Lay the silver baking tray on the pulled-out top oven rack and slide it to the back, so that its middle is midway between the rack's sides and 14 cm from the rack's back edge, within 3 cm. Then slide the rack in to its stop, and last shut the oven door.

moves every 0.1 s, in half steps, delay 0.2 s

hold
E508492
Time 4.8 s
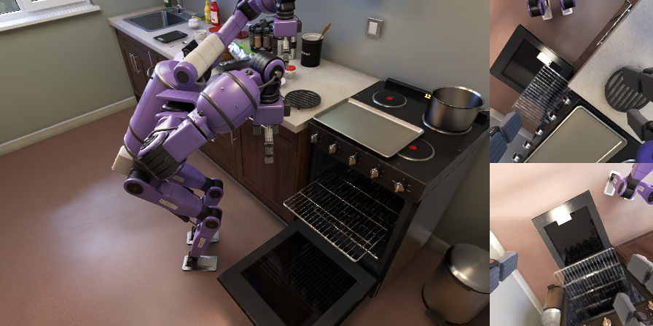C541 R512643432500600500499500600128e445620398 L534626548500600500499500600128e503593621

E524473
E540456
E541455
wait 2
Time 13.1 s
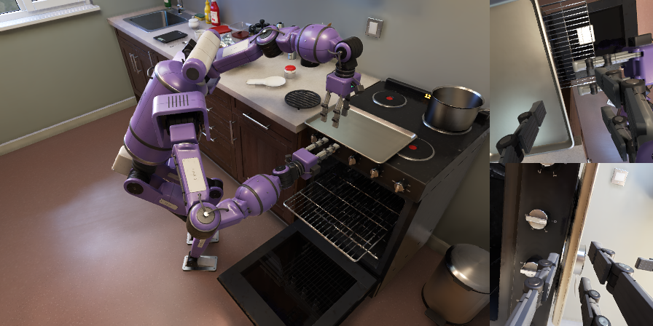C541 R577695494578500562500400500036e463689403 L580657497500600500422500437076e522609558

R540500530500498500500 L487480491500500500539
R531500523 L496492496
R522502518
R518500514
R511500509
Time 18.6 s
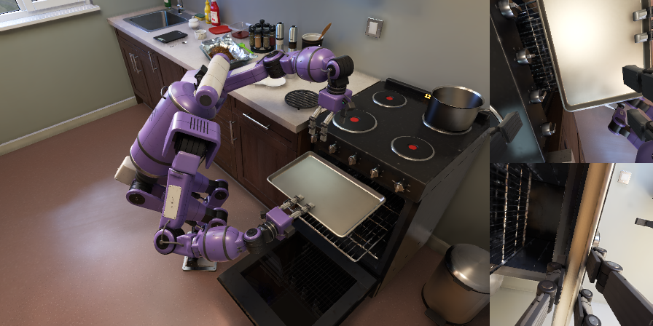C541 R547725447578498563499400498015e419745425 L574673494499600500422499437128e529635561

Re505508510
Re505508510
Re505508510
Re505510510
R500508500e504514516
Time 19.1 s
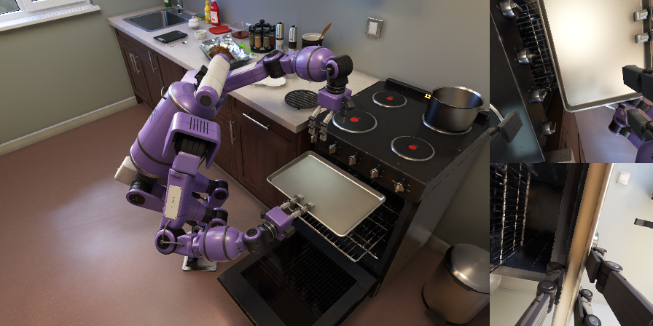C541 R547724447578497563498400498015e419745426 L574672494500600500422500437128e529634561

R500522502e505520524
R500544502e504528534
R500564502e503534544
R502580504506502495500e505538550
R505592508e510538553
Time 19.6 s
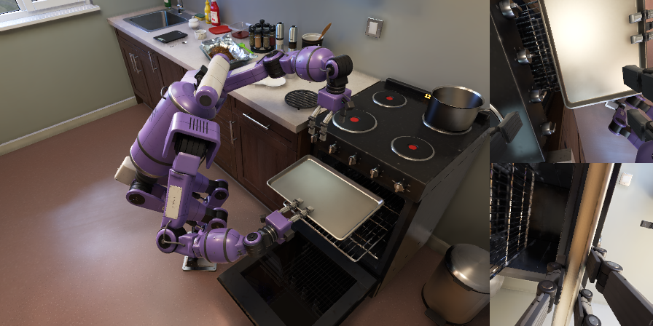C541 R547732447578497563498400499015e419748429 L574672494500600500422500437128e529634561

R511596511e518536550
R520594518e527534547
R527592523e533532545
R531586529e541530544
R533576529e543526540
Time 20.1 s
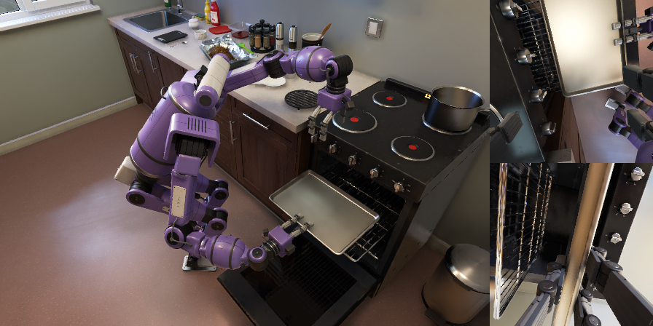C541 R551758450578496562497400497015e423756441 L574672494500600500422500437128e529634561

R531568527e540522534
R522552520e531516527
R513534513e522510520
R509514505e513506513
R502502504e505504510
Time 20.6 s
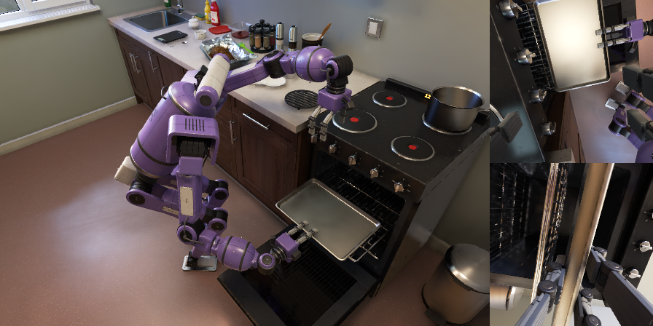C541 R559777456578496562497400497015e433762449 L574672494500600500422500437128e529634561

Re503504508
Re503502506
Re503502506
Re503502508
R500498500e503504508
R502502500e507504505
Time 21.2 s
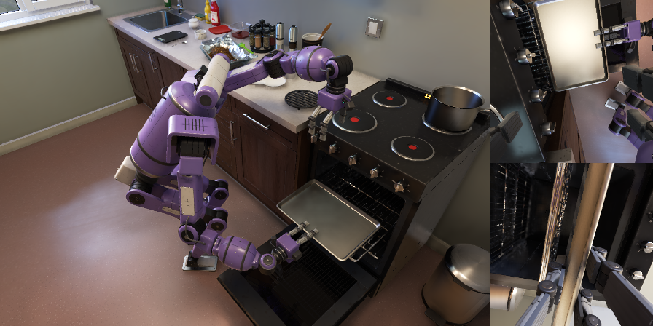C541 R559778457578497562498400498015e434763450 L574672494500600500422500437128e529634561

R504510500502498498500e511502505
R506514501500498498500e515502504
R506518501500498498500e515502504
R504516500e511504507
R502512500500500502519e507504507
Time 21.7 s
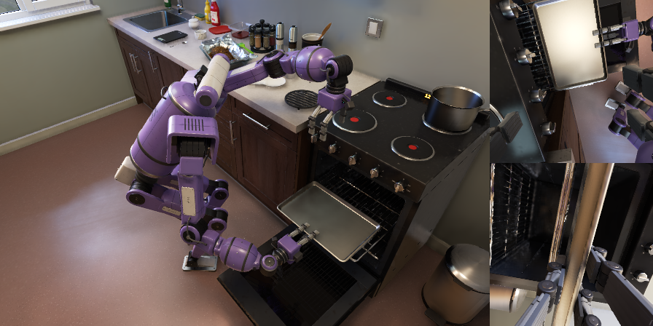C541 R560782457578498563499400499015e436763449 L574672494500600500422500437128e529634561

Re503502508
R498498500502500498500
hold
hold
hold
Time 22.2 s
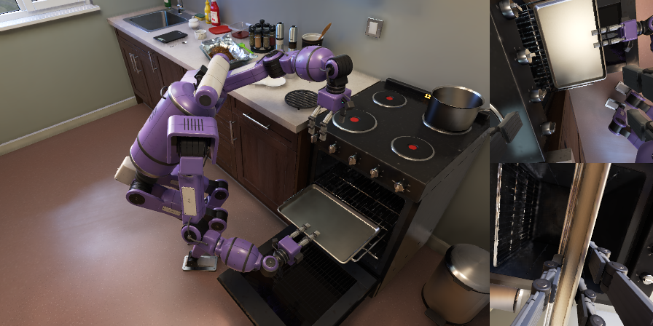C541 R561783457577500563500400500032e437763449 L574672494500600500422500437128e529634561

hold
hold
R494500497496500504500
R485500492493500509500
R476498485489502511500
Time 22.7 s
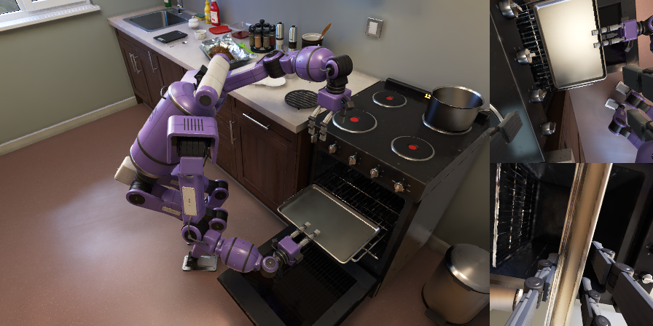C541 R560784457577500563500400500036e438763450 L574672494500600500422500437128e529634561

R474498479488502515500
R478496482484500520500
R485494490482500522500
R492494497481500524500
R494494497481500524490
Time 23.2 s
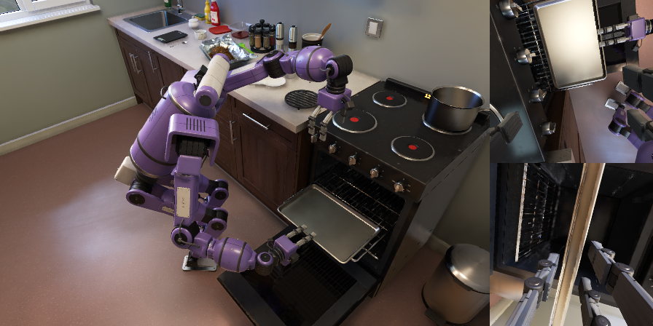C541 R555783453576519561515402512036e429758442 L574672494500600500422500437128e529634561

R494494499481500524500
R496494498481500524500
R500496500482500522500
R502498502484500520500
R505500506486500518500
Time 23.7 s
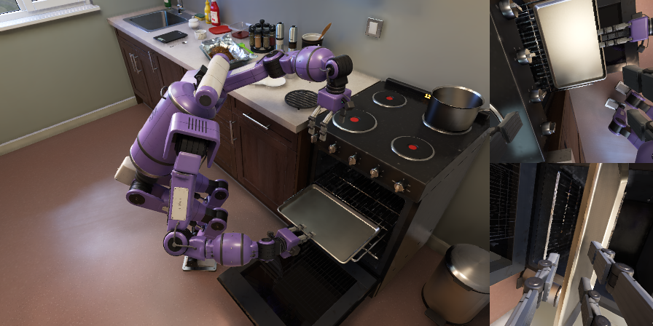C541 R553781452569547555537412530034e426747425 L574672494500600500422500437128e529634561

R507500505488498517500
R504500504489500513500
R502498502493500509500
hold
hold
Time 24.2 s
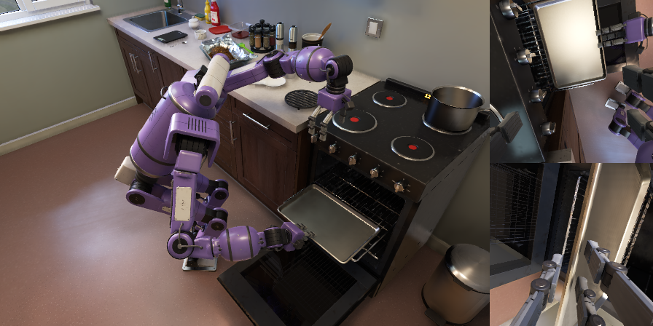C541 R554782453561563548549423539026e433739416 L574672494500600500422500437128e529634561

hold
R500500500500500500474
hold
hold
hold
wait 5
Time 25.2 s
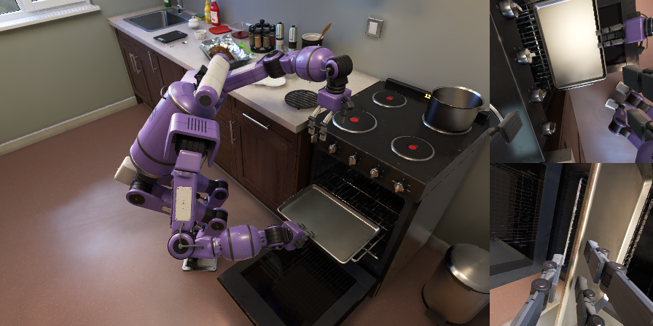C541 R554781453560564548550423540021e434738415 L574672494500600500422500437128e529634561

R500504500
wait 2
R504492504
R513484511
R531482525
R544486535
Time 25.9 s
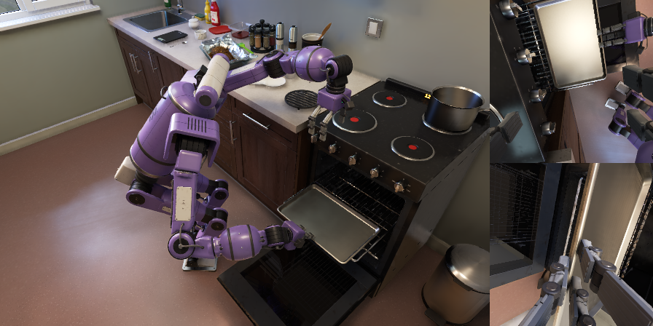C541 R555781454560564548550423540008e434738415 L574672494500600500422500437128e529634561

R557492546
R564494551
R568496555
R568496555
R566496555
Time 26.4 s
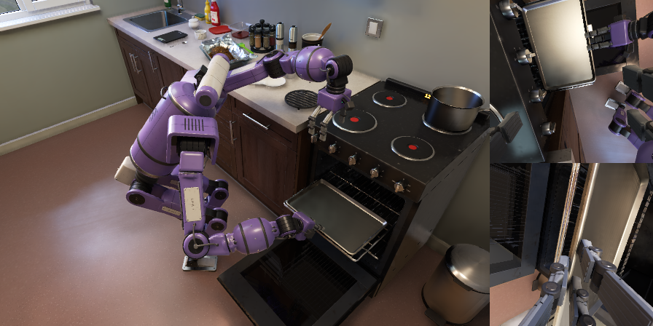C541 R567779464559565547551424541008e448741418 L574672494500600500422500437128e529634561

R564496553
R566498553
R566498555
R566498555
R564496551
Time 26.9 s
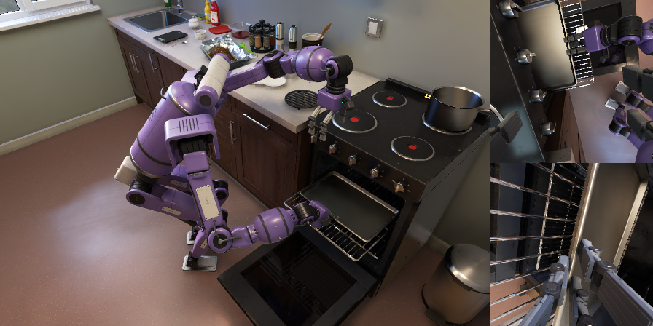C541 R586778478559565548551424541008e468746427 L574672494500600500422500437128e529634561

R555498544
R542500536
R531500527
R524502519500500500513
R513502511
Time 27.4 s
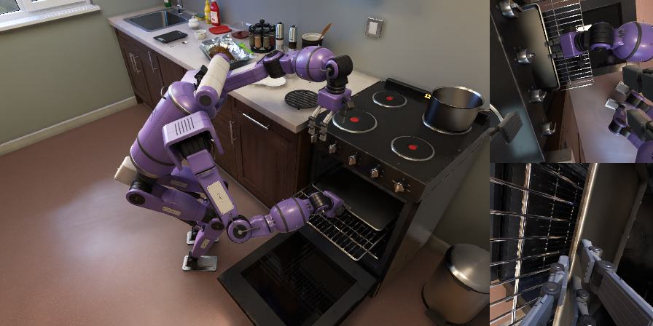C541 R602779491559565548550424541008e485747438 L574672494500600500422500437128e529634561

R502500504502500498500
hold
hold
hold
hold
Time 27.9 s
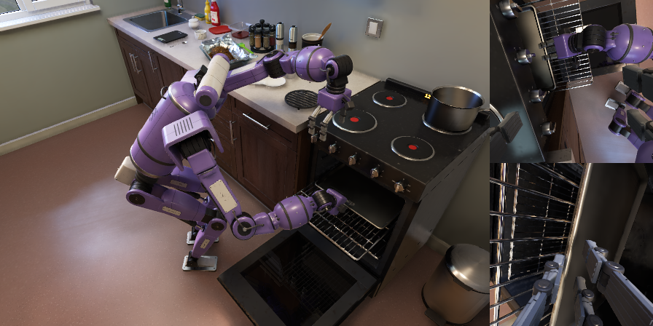C541 R606779494560564548550423540022e488747441 L574672494500600500422500437128e529634561

hold
hold
R489500491
R478500482
R471496475
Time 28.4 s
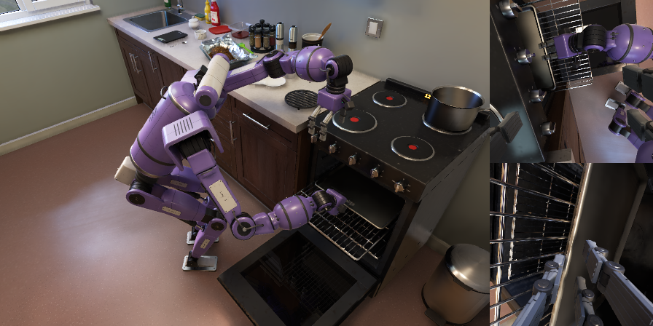C541 R605779494560564548550423540021e488747441 L574672494500600500422500437128e529634561

R466492469500500500479
R453486461
R438482452502500500500
R429484443504500496500
R423492438505500493500
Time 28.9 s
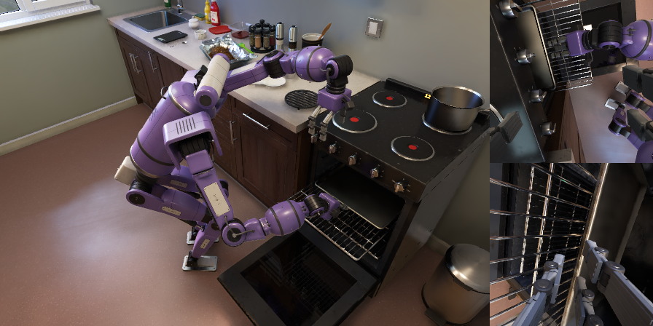C541 R595777485560564548550423540021e479747434 L574672494500600500422500437128e529634561

R421498436507500491500
R421500436509498491500
R421502436509498489500
R423506436509500489500
R438522448507500491500
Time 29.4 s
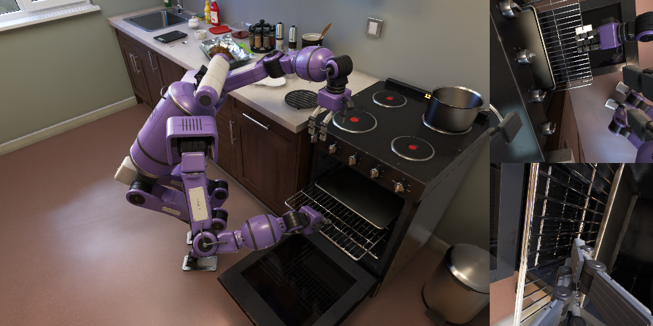C541 R573775468564557552544418535000e453745422 L574672494500600500422500437128e529634561

R458538464505500493500
R487548487504500498500
R511546507
R528526521
R533510529
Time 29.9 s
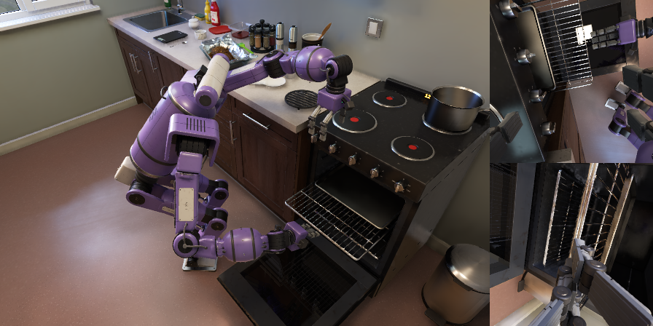C541 R562783459567550554539413531000e436745422 L574672494500600500422500437128e529634561

R544500535
R553502542
R566500553
R573500560
R577498564
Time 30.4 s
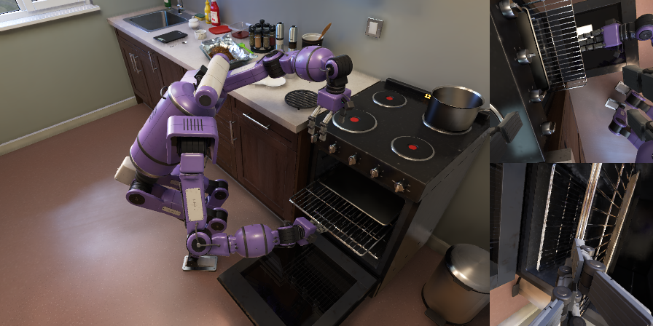C541 R574786469567550554539413531000e447749426 L574672494500600500422500437128e529634561

R577500562
R577500562
R577500562
R577498562
R573498558
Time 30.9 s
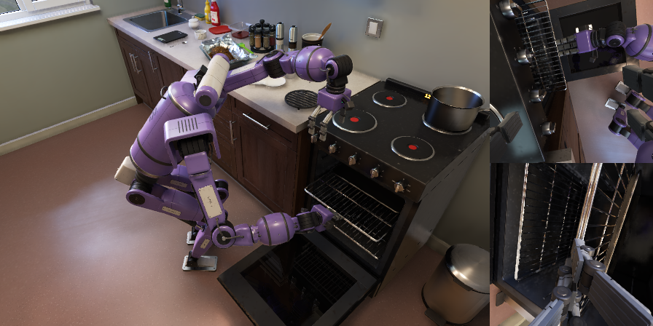C541 R595786486567550554539413531000e468753436 L574672494500600500422500437128e529634561

R562498552
R549500541
R535500528
R522500518
R515500512
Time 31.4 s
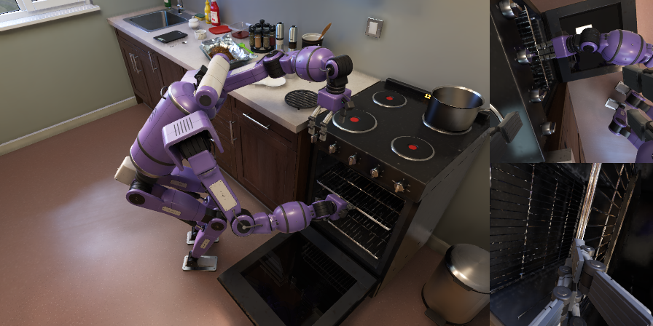C541 R612786500567550554539413531000e487752449 L574672494500600500422500437128e529634561

R513500511
hold
R507500505
hold
hold
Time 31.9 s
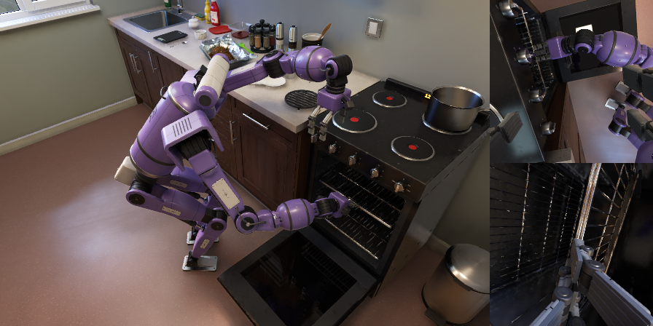C541 R615786502567550554540414531000e491751452 L574672494500600500422500437128e529634561

hold
hold
R493498495
R478494482
R454492463
